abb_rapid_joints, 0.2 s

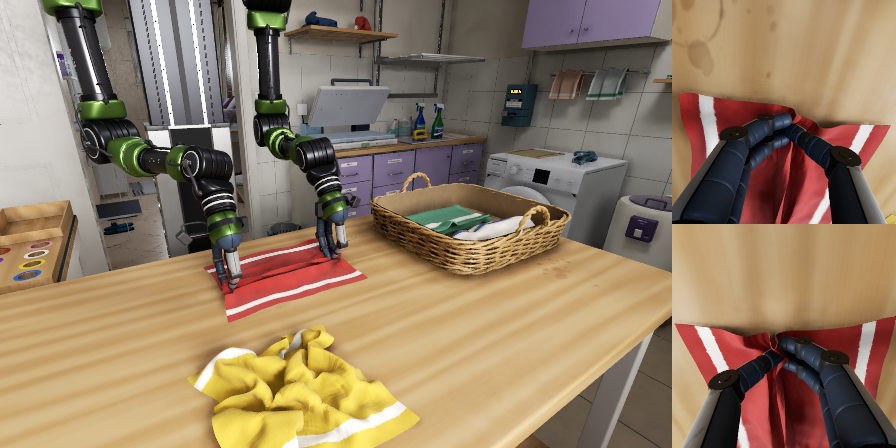R joints -28 -1 93 -17 -57 -151, 479 -37 897, -2 1 -100, -100 -7 2, 0, tips 0 -8 144, 12 3 146, -12 3 146. L joints -3 -10 103 -7 -53 -169, 463 208 896, -1 0 -100, 100 9 -1, 0, tips 0 8 144, 12 -1 145, -12 0 145. Torso joints 778. Base. Camera 1123 -159 1263, -81 46 -36, 50 87 0
T_ROB_R: MoveAbsJ [-28.0,-0.7,93.1,-17.3,-57.3,-150.9], vmax, fine, tool0;
T_ROB_R: g_MoveTo 0.0;
T_ROB_R: Set_thumb [0.0,-7.5,144.1];
T_ROB_R: Set_index [11.5,2.6,145.9];
T_ROB_R: Set_middle [-11.5,2.6,145.9];
T_ROB_L: MoveAbsJ [-3.5,-10.2,102.6,-6.9,-53.3,-169.1], vmax, fine, tool0;
T_ROB_L: g_MoveTo 0.0;
T_ROB_L: Set_thumb [0.0,8.4,143.7];
T_ROB_L: Set_index [11.5,-0.7,144.9];
T_ROB_L: Set_middle [-11.5,-0.3,145.4];
Set_torso [777.9];
Set_base [0.0,0.0,0.0];

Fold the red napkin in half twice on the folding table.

T_ROB_R: MoveAbsJ [-28.1,-0.8,94.7,-17.1,-58.7,-151.3], vmax, fine, tool0;
T_ROB_R: Set_thumb [0.0,19.5,127.3];
T_ROB_R: Set_index [11.5,-20.4,132.7];
T_ROB_R: Set_middle [-11.5,-18.3,133.2];
T_ROB_L: MoveAbsJ [-3.7,-10.2,104.1,-7.2,-55.3,-169.2], vmax, fine, tool0;
T_ROB_L: Set_thumb [0.0,-17.4,127.0];
T_ROB_L: Set_index [11.5,19.0,133.1];
T_ROB_L: Set_middle [-11.5,20.5,132.4];
